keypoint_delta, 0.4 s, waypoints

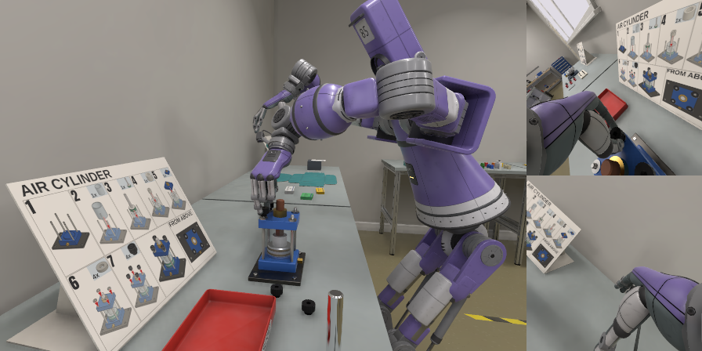R 36 12 1105, 0 100 0, -100 0 2, 96, tips 15 -12 123, 21 106 124, 4 106 125, -13 107 122. L 1 189 712, -1 100 1, 47 -1 88, 9, tips 15 -30 124, 16 -63 125, 7 -44 63, -10 -43 55. Base. Camera 350, 0 16 99, 100 0 0

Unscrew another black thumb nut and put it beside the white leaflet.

R500500500499500500499500500 L499501502482499489524499504t503489497i502510497m500500500r500500500 B500500500
